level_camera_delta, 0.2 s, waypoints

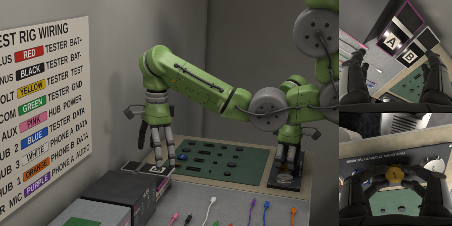R 383 587 1392, -1 100 0, -41 -1 -91, 25, tips 19 -22 129, 18 19 130, -18 19 130, -18 -22 131. L -27 480 1218, 0 100 1, -37 -1 93, 126, tips 18 74 147, 18 -74 147, -18 -74 147, -18 74 147. Base. Camera 1412, 1 29 96, 100 -2 0

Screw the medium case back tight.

R500500500500500500499t500499501i500501500m500500500r500502498 L500500500500500500500
